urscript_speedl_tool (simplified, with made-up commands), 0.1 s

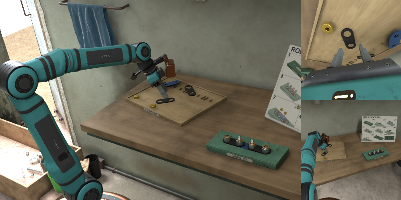R -64 895 1757, 38 92 1, -3 0 100, 48. Camera 1809, -7 46 88, 99 14 0

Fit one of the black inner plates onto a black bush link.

speedl(in_tool([0.019, 0.000, 0.046, 0.00, 0.00, 0.00]), a=5)
rq_move(143)
